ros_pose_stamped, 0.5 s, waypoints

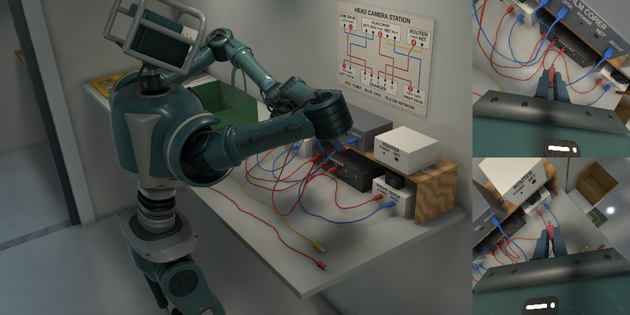R 453 -225 266, 51 -27 -82, -47 -88 0, 11. L 462 -30 225, 51 25 -82, 44 -90 0, 11. Base. Camera -390 -1240 933, 40 79 -46, 86 -49 -9
right_pose: {position: {x: 0.4529, y: -0.2252, z: 0.2663}, orientation: {x: 0.925, y: -0.231, z: 0.291, w: 0.073}}
right_gripper: {position: 0.0107}
left_pose: {position: {x: 0.4620, y: -0.0303, z: 0.2247}, orientation: {x: -0.930, y: -0.216, z: -0.291, w: 0.068}}
left_gripper: {position: 0.0107}
base: {forward: 0.0000, left: 0.0000, turn_left: 0.000}

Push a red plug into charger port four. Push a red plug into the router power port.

right_pose: {position: {x: 0.5493, y: -0.2221, z: 0.2082}, orientation: {x: 0.953, y: -0.029, z: 0.303, w: 0.009}}
right_gripper: {position: 0.0000}
left_pose: {position: {x: 0.5426, y: -0.0601, z: 0.0657}, orientation: {x: -0.954, y: -0.028, z: -0.298, w: 0.009}}
left_gripper: {position: 0.0000}
